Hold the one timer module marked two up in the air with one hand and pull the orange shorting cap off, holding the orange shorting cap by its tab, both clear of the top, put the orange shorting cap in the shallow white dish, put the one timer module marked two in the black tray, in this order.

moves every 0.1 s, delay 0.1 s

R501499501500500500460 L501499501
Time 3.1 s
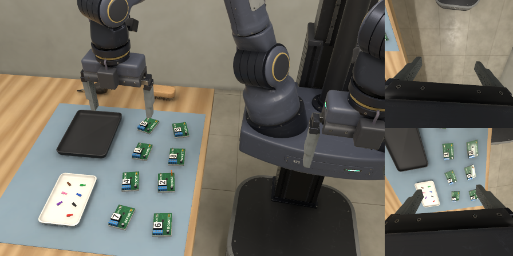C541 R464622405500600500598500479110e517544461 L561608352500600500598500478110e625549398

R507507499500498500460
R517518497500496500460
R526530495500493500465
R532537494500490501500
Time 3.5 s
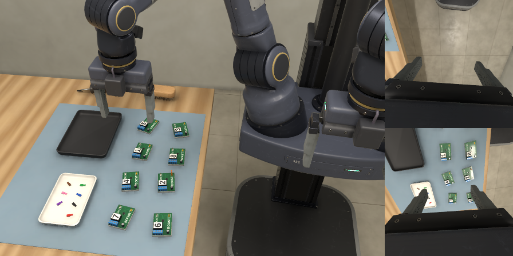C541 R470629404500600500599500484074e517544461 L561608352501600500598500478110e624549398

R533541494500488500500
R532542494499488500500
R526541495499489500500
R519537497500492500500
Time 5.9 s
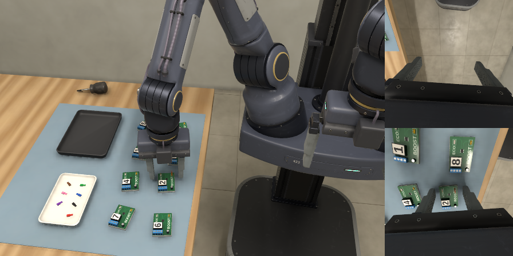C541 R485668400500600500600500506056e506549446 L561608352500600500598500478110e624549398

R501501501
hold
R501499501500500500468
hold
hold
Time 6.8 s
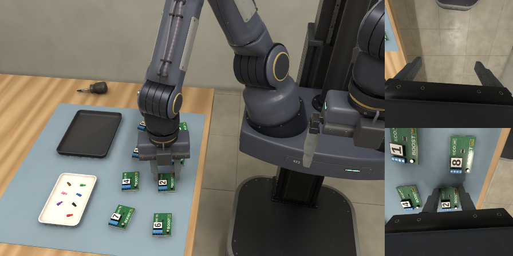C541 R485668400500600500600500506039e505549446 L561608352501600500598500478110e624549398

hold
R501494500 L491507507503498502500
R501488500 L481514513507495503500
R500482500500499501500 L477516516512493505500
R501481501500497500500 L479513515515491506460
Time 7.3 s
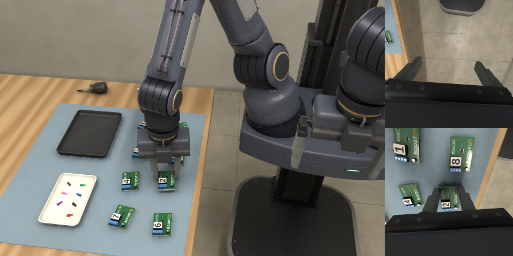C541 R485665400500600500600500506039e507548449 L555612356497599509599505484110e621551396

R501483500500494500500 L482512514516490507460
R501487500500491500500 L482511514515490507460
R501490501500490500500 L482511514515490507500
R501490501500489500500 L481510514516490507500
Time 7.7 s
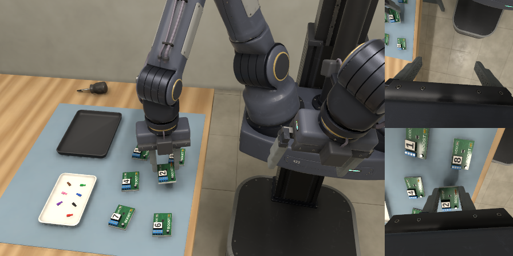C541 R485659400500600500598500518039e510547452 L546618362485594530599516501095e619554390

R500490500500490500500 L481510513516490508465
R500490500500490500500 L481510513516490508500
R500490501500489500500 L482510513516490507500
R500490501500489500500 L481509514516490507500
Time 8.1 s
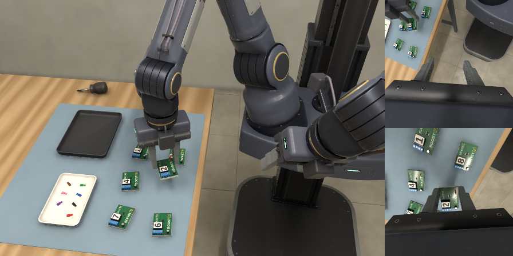C541 R485655400500600500594500534039e511546454 L537622368468581549595523522060e618558385

R501490500500490500500 L481509513515490507500
R501490500500490500500 L481509512515491507500
R500490500500490500500 L482509511515491507500
R499491500500490500500 L482509512516490507500
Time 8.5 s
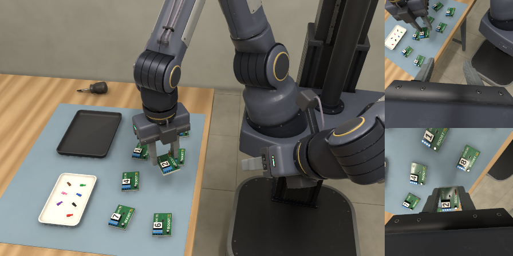C541 R485651400500600500589500546039e513546456 L530626372456567559589525538060e618563379

R500491500500489500500 L482508511516490507500
R500490500500489501500 L481508511516490507500
R500490500499490501500 L481508511515490507500
R500490500500490500500 L482508511515490507500
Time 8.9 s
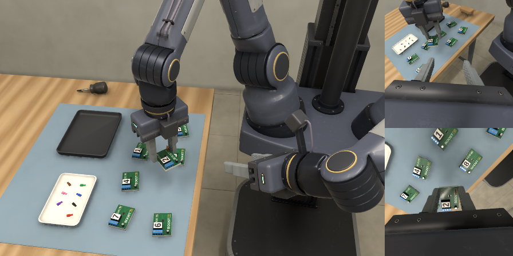C541 R484648399500600500581500559039e514545458 L521630376441548565580523556060e618568374

R499490500500490500500 L481508511515490507500
R499490499500489500500 L481507510516490507500
R500491500500490500500 L481506510516490507500
R500491500500490500500 L482506510515490507500
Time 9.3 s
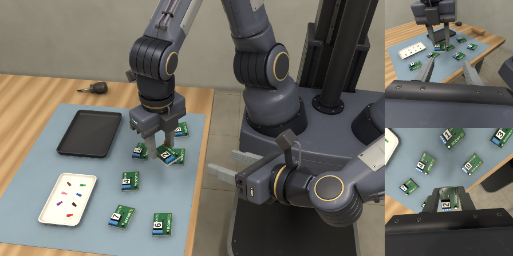C541 R484644399500600500571500570039e515545459 L513633381428527564569515571060e617576367

R499490500500489500500 L481506511515490507500
R499490499500489500500 L481505510515490506500
R499490499500490500500 L477505513515491506500
R498490500500491500500 L475505514512492506500
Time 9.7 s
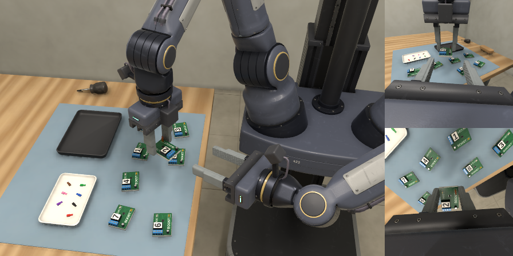C541 R483640399500600500559500580039e516545460 L504636385418507557558504582060e616587361

R498490500500493500500 L475503516508495504500
R499491500500496500500 L479501514
L488499508
L496499504
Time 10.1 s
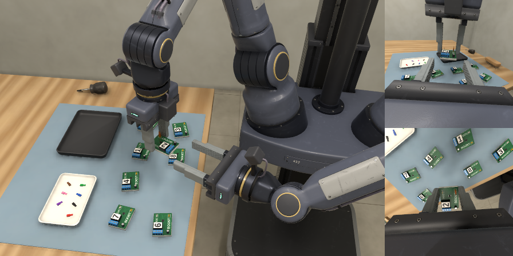C541 R482637398500600500554500584039e516544460 L495637390416500554554500584060e610593360

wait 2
R501499501
hold
L502498501
L503498501
hold
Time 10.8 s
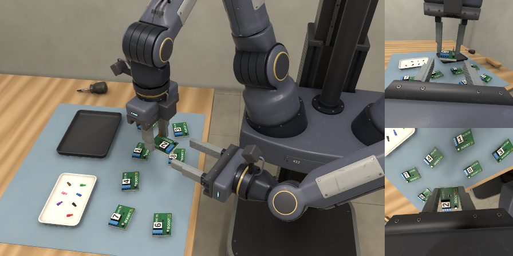C541 R482637398500600500554500584039e516544460 L495636390416500554554500584060e610593360

hold
hold
L492500505
L484500510500501500492
L481499513
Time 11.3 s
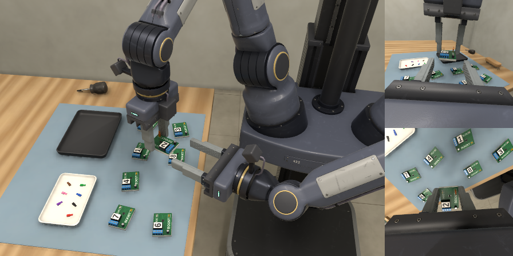C541 R482637398500600500554500584039e516544460 L493637391416500554554500584060e607594361

L484499510
L488499508
L491499506
L495499504
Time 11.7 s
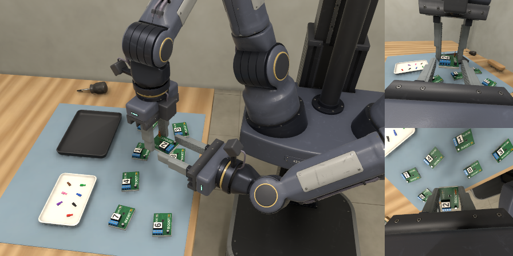C541 R482637398500600500554500584039e516544460 L486637396416500555555500584052e602595364

hold
hold
L502499501500500500472
hold
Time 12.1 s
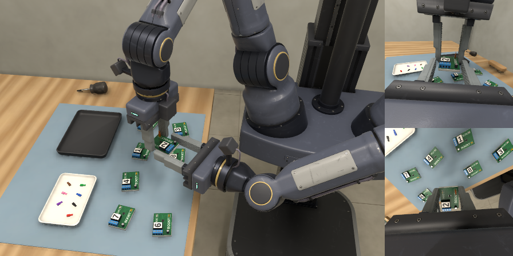C541 R482637398500600500554500584039e516544460 L486637396416500555555500584052e602596364

hold
hold
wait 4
R501499501500500500511
hold
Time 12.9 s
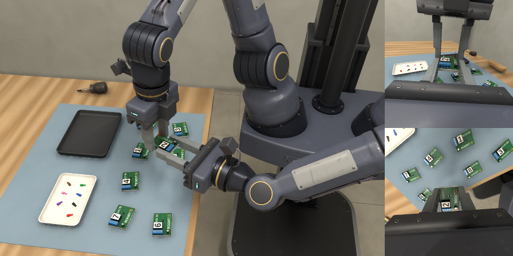C541 R482637398500600500554500584039e516544460 L486637396416500555555500584039e602595364

hold
hold
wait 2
R501496500
R501492500
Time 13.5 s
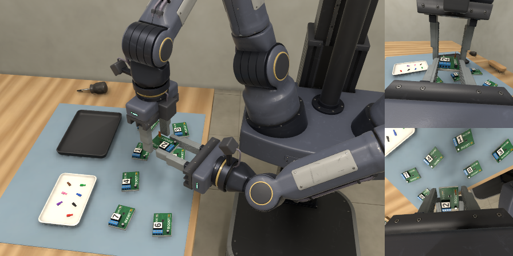C541 R482637398500600500554499584050e516544460 L486637396416500555555500584039e602595364

R502489502
R503489504500500501500
R504492507500501501464
R504497509
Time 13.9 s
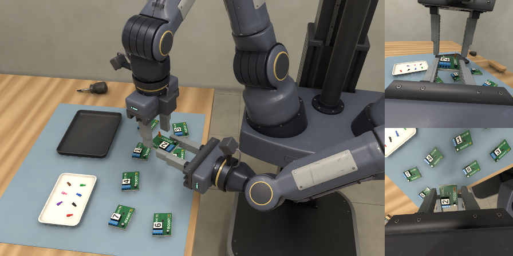C541 R482633399499600501554500584050e518544463 L486637396416500555555500584039e602595364

R504499508
hold
R501499502
hold
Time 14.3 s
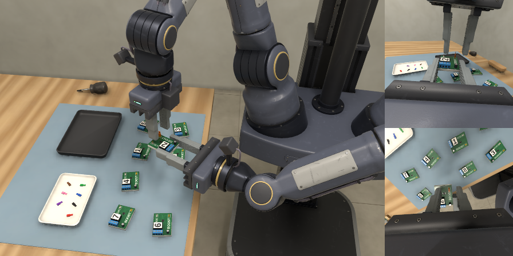C541 R483633401499600501555500584014e519544464 L486637396416500555555500584039e602595364

hold
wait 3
R501499500501500501486
hold
R501499500500500500500
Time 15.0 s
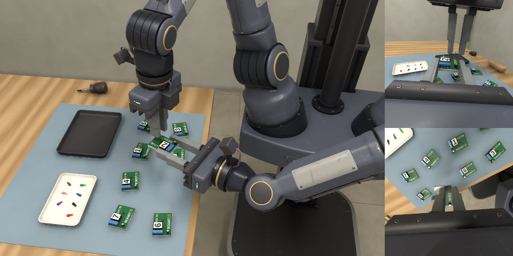C541 R483633401499600501555500584014e519544464 L486637396416500555555500584039e602595364

hold
R501499501 L501499501
hold
R501498501
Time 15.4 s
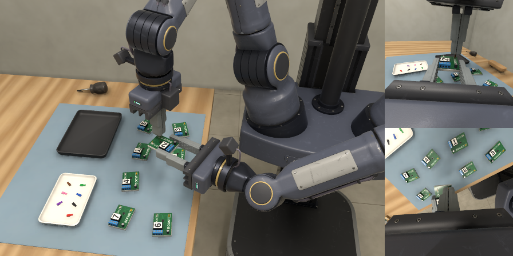C541 R483633401499600501555500584000e519544464 L486637396416500555555500584039e602596364

R501496501
R501494501
R502491501 L501500500500500500500
R502487500
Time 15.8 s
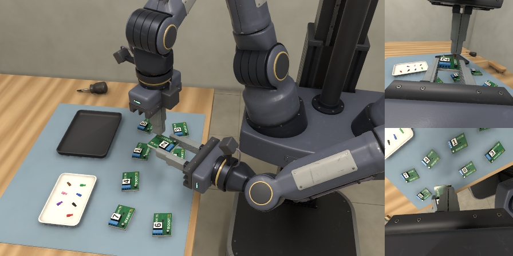C541 R483632402499600501555500584000e520544465 L486636396416499555555500584039e602596364

R502484500
R501487501
R501493501
hold
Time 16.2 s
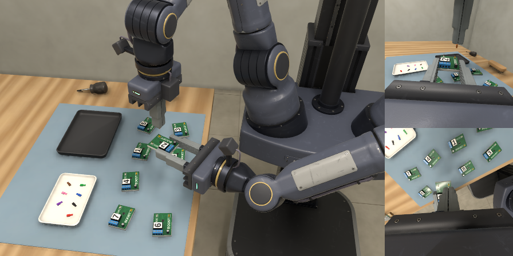C541 R483627402499600501555500584000e521544466 L485637396416500555555500584039e602596364

hold
hold
hold
R489498508
R474498513
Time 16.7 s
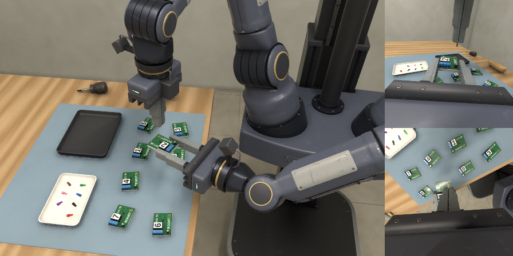C541 R482627402499600501554500584000e521544466 L486637396416500555555500584039e602596364

R461503508
R455510496
R454517483
R457521474
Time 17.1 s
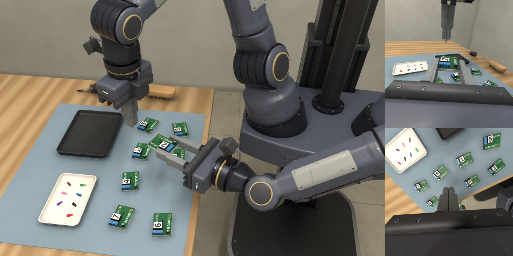C541 R464630401500600501555499584000e513545456 L485637396416500555555500584039e602596364

R459523470499501500500
R460522469
R459522469
R459523468
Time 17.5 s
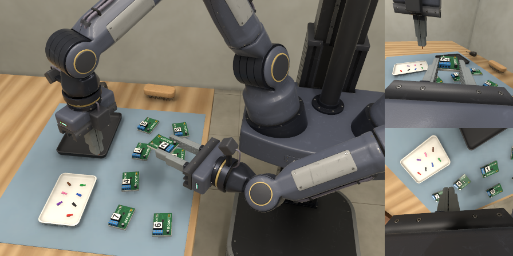C541 R446640389500600501555499583000e499554440 L485637396416500555555500584039e602596364

R460524469e466535466
R462526471
R470530477499500500500
R479533483
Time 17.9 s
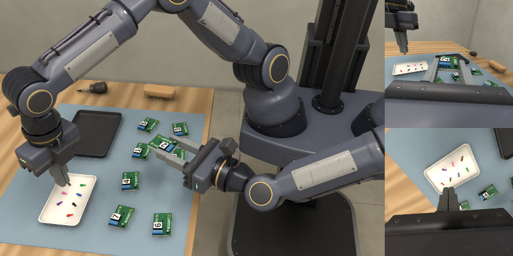C541 R431652377501600501555499583000e486569427 L485637396416500555555499584039e602596364

R489531491
R496527496
R500521499
R501514501
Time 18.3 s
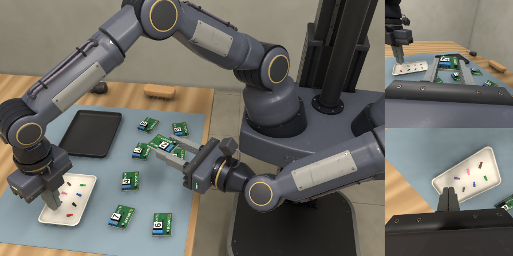C541 R427663375501600500555499583000e482576423 L485637396416500555555500584039e602596364

R501507501
R501502501500500500513
hold
hold
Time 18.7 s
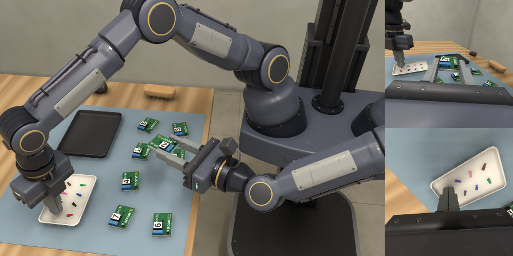C541 R427666375501600500555499583009e481577423 L486637396416500555555500584039e602596364

hold
hold
hold
R502488501
R503477502
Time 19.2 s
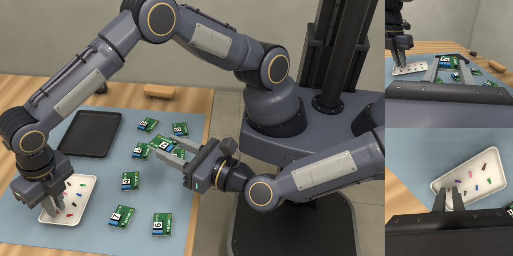C541 R427664375501600500555499583013e482576423 L485637396416500555555500584039e602596364

R509466506 L502499501
R518463512500500501540
R529467521500500501540
R538474528500500501540
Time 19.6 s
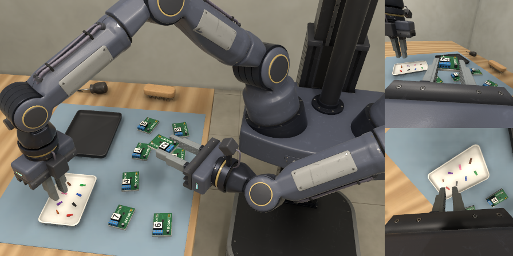C541 R434651379500600500555500583013e489565430 L486637396416500555555500584039e602596364

R543480532501500500540
R545481532501500500540
R543482531
R543482532
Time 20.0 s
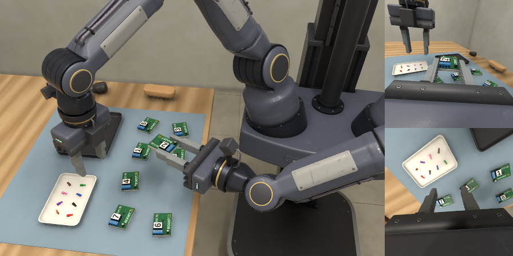C541 R454642394499600501555500583053e501552444 L486637396416500555555500584039e602596364

R543482531500500500500
R543484528 L501499501
R542488517501500500500
R540492505
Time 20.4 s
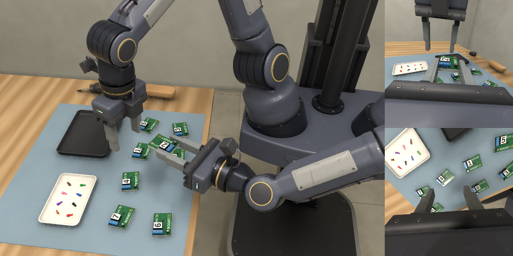C541 R469637403498600500555501583060e514545458 L486637396416500555555500584039e602596364

R533497495
R527500490
R520501489
R514500493
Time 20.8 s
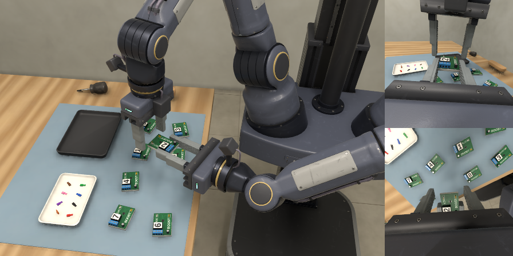C541 R480637399498600501555500583060e516544460 L486637396416500555555500584039e602596364

R508500496
hold
hold
R501499501500500500464
hold
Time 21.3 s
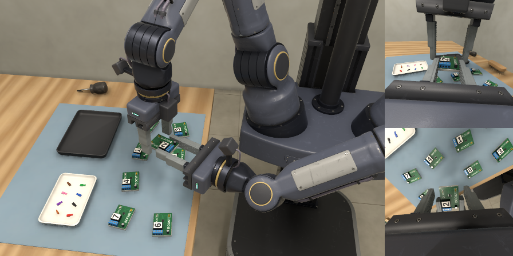C541 R482637398498600501555500583060e516544460 L486637396416500555555500584039e602596364

hold
hold
hold
hold
hold
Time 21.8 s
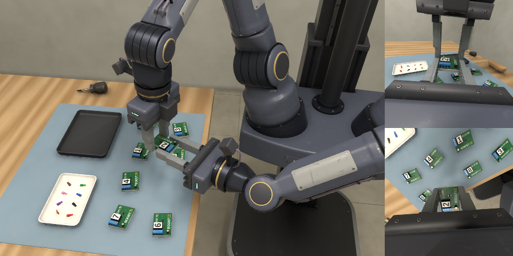C541 R482637398498600501555500583039e516544460 L486637396416500555555500584039e602596364

hold
hold
hold
L501499501500500500521
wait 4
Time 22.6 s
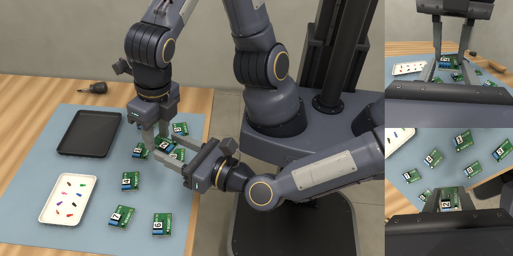C541 R482637398498600501555500583039e516544460 L486637396416500555555499584060e602596364

hold
R495498504 L505499498
R485498511 L512499494
R474501520 L517499490
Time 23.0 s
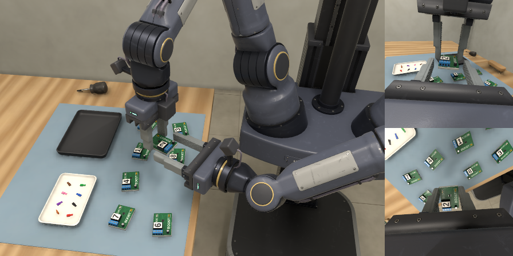C541 R479637400499600501555500583039e516544460 L487637395416500555555499584060e603595363

R465504528 L520499488
R459508533 L520500489
R458511536 L518500490
R458512537 L515500492e509495498
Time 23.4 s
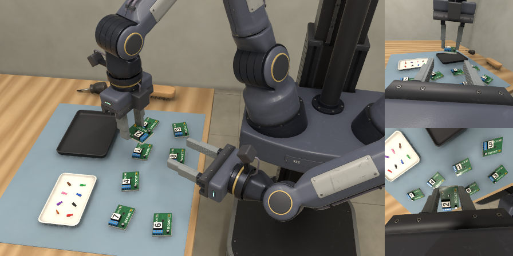C541 R463640412499600501555500583039e515545459 L495637390416500555555499584060e610593360

R458513538 L512499494
R458512536500500500500 L508498496
R458513537
R459514536
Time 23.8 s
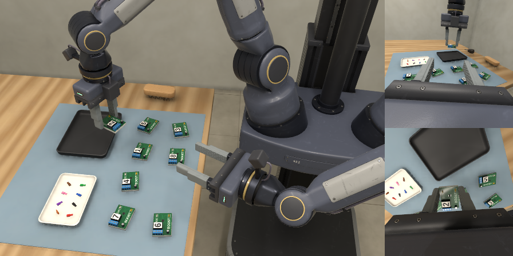C541 R445646428500600501555499583039e508548454 L498637387416500555555499584060e612592360

R461517535
R467523529
R478530520
R488531511
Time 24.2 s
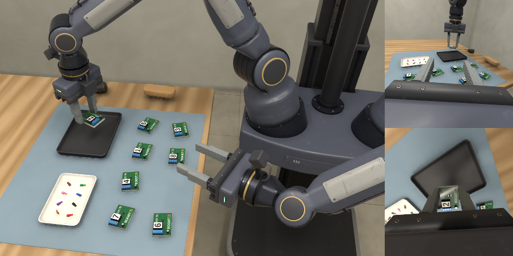C541 R431656439500600501555499583039e497554450 L498637387416500555555499584060e612592360

R496529505
R500522501499500500500
R502516501
R501508501
